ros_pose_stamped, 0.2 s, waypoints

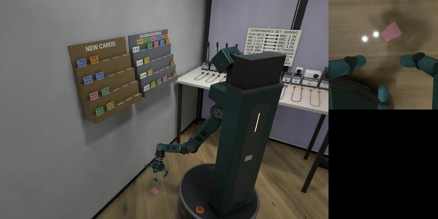R 330 306 181, 0 0 -100, 70 -71 0, 62, tips 0 -40 146, 34 20 147, -34 20 147. Base. Camera -730 703 1367, 82 -35 -46, -39 -92 -1
pose: {position: {x: 0.3295, y: 0.3055, z: 0.1809}, orientation: {x: -0.925, y: -0.379, z: 0.001, w: 0.002}}
gripper: {position: 0.0622}
thumb: {thumb_x: 0.0000, thumb_y: -0.0396, thumb_z: 0.1465}
index: {index_x: 0.0340, index_y: 0.0196, index_z: 0.1468}
middle: {middle_x: -0.0341, middle_y: 0.0197, middle_z: 0.1468}
base: {forward: 0.0000, left: 0.0000, turn_left: 0.000}

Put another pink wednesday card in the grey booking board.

pose: {position: {x: 0.3295, y: 0.3054, z: 0.1806}, orientation: {x: -0.925, y: -0.379, z: 0.001, w: 0.002}}
gripper: {position: 0.0625}
thumb: {thumb_x: 0.0000, thumb_y: -0.0396, thumb_z: 0.1470}
index: {index_x: 0.0342, index_y: 0.0200, index_z: 0.1468}
middle: {middle_x: -0.0342, middle_y: 0.0200, middle_z: 0.1469}
base: {forward: 0.0000, left: 0.0000, turn_left: 0.074}
